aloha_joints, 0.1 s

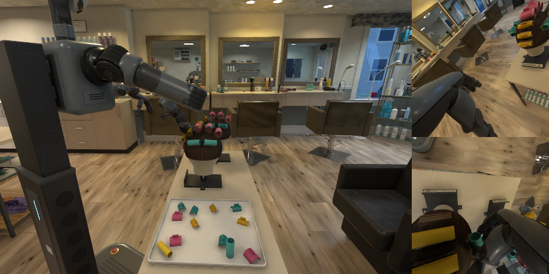R joints 41 53 -53 108 -154 100 158, 493 -260 259, 10 -91 -39, 52 39 -76, 18, tips 16 28 123, 25 64 125, 6 61 125, -14 43 56. L joints 24 48 -42 131 20 -89 62, 505 129 333, 0 0 -100, -100 0 0, 96, tips 17 13 122, 29 -106 123, 6 -107 125, -18 -107 121. Torso joints 776. Base. Camera -380 -857 568, 82 49 -30, 51 -86 -1
[0.412, 0.832, -0.728, 2.295, 0.351, -1.552, 1.084, 1.00, 0.017, 0.013, 0.122, 0.029, -0.106, 0.123, 0.006, -0.107, 0.125, -0.018, -0.107, 0.121, 0.719, 0.931, -0.928, 1.882, -2.683, 1.746, 2.762, 0.18, 0.016, 0.028, 0.123, 0.025, 0.064, 0.125, 0.006, 0.061, 0.125, -0.014, 0.043, 0.056, 0.776, 0.000, 0.000, 0.000]

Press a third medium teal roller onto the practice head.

[0.415, 0.829, -0.731, 2.289, 0.350, -1.550, 1.084, 1.00, 0.017, 0.013, 0.122, 0.029, -0.106, 0.124, 0.006, -0.107, 0.125, -0.018, -0.107, 0.121, 0.719, 0.930, -0.929, 1.882, -2.683, 1.744, 2.761, 0.19, 0.016, 0.027, 0.123, 0.025, 0.065, 0.125, 0.006, 0.063, 0.125, -0.013, 0.043, 0.056, 0.776, 0.000, 0.000, 0.001]
